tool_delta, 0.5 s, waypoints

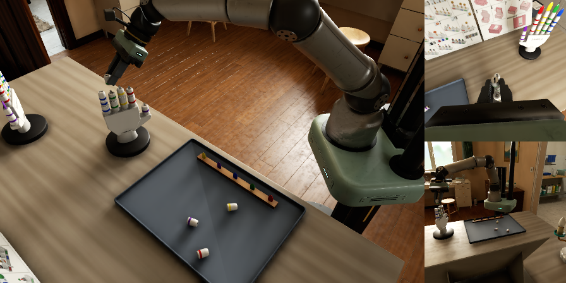R -272 492 729, -58 73 -36, -52 1 85, 18. Base. Camera 743, 0 71 70, 100 -1 0

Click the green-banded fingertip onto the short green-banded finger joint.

R494502508498503501483 B500500500
